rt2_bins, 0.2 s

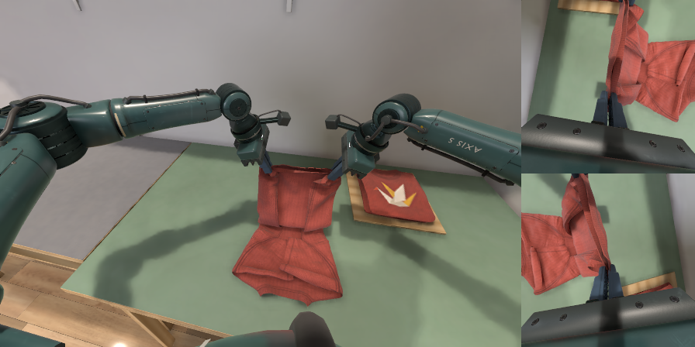R 570 -84 187, 24 32 -92, 97 -1 25, 4. L 563 88 189, 23 -32 -92, -97 -1 -24, 5. Base. Head 11 39. Camera 115 17 536, 76 15 -63, 20 -98 0

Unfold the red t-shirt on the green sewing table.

0 128 128 128 128 128 128 255 128 128 128 128 128 128 255 156 128 128 128 128
